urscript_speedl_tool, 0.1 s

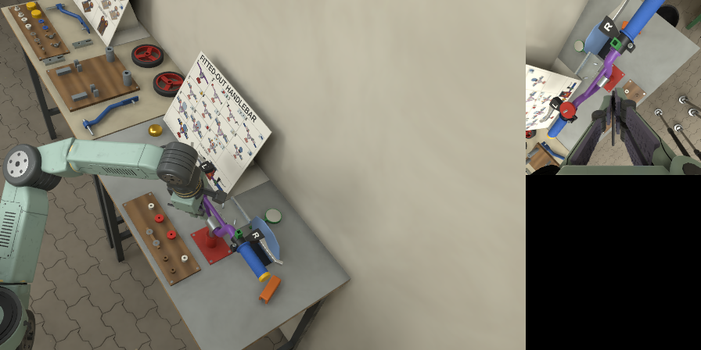R -23 968 638, 19 96 20, -25 24 -94, 4. Base. Camera 1263, 11 78 62, 99 -14 0

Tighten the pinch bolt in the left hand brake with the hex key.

speedl(in_tool([0.000, 0.000, 0.000, 0.00, 0.00, 0.00]), a=5)
rq_move(255)
set_base([0.236, 0.073, -0.01])
